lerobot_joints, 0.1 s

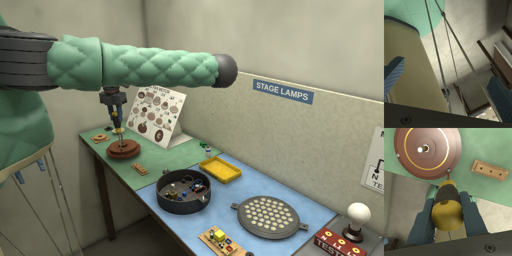R joints 80 35 -97 130 73 -86 -92, 519 -20 226, 3 0 -100, 15 -99 0, 31. L joints -42 33 6 131 71 -85 42, 244 278 -8, -16 -65 -74, 51 -70 50, 110. Torso joints 869. Base. Camera -295 -895 679, 79 46 -41, 50 -87 -2
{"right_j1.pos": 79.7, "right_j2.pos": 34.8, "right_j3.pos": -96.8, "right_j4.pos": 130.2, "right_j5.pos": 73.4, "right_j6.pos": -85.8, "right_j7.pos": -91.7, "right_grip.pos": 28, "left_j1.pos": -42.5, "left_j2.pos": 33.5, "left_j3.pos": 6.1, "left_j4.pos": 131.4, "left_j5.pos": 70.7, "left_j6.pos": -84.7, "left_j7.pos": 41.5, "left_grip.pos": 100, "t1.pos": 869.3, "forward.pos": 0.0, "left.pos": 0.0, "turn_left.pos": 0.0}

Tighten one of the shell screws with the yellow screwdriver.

{"right_j1.pos": 81.7, "right_j2.pos": 35.0, "right_j3.pos": -98.7, "right_j4.pos": 130.3, "right_j5.pos": 74.4, "right_j6.pos": -83.4, "right_j7.pos": -119.6, "right_grip.pos": 20, "left_j1.pos": -42.5, "left_j2.pos": 33.5, "left_j3.pos": 6.1, "left_j4.pos": 131.4, "left_j5.pos": 70.7, "left_j6.pos": -84.7, "left_j7.pos": 41.5, "left_grip.pos": 100, "t1.pos": 869.3, "forward.pos": -0.1, "left.pos": 0.0, "turn_left.pos": 0.0}
